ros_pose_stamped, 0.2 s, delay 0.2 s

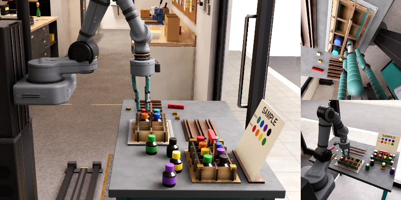R 460 2 112, 5 1 -100, -49 -87 -3, 33. Base. Camera 442 -1533 620, 3 95 -30, 100 -2 2
pose: {position: {x: 0.4598, y: 0.0015, z: 0.1119}, orientation: {x: -0.967, y: 0.254, z: -0.023, w: 0.010}}
gripper: {position: 0.0328}
base: {forward: 0.0000, left: 0.0000, turn_left: 0.000}

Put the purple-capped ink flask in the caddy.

pose: {position: {x: 0.4506, y: -0.0768, z: 0.1403}, orientation: {x: -0.986, y: 0.165, z: -0.019, w: 0.009}}
gripper: {position: 0.0358}
base: {forward: 0.0000, left: 0.0001, turn_left: 0.000}
